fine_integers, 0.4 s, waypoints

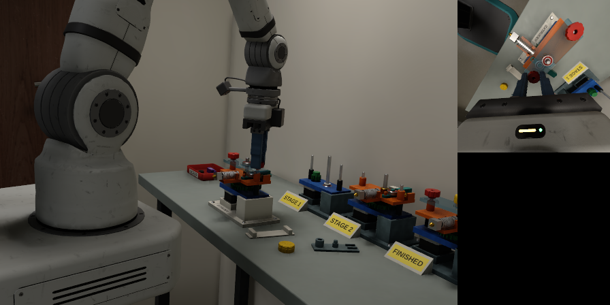R 460 61 131, -1 1 -100, 85 53 -1, 25. Base. Camera -233 -660 349, 63 75 -20, 77 -64 5
46016,6083,13087,-15096,-27416,-8,2477,0,0,0

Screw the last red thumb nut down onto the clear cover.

46018,6103,13068,-18703,-25146,51,0,-1,0,0
